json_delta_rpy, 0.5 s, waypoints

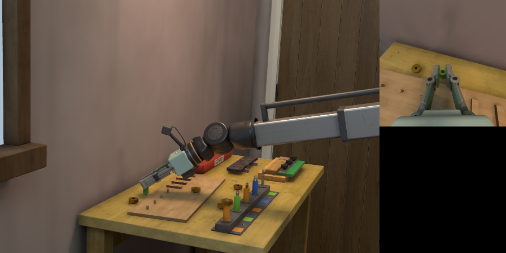R 1051 104 816, 78 28 -56, 34 -94 0, 13. Camera 415 1450 1220, 35 -92 -17, -93 -37 4

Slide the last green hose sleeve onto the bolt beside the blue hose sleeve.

{"arm": {"position": {"x": -157.9, "y": -105.2, "z": 65.8}, "grip": 0.10}}
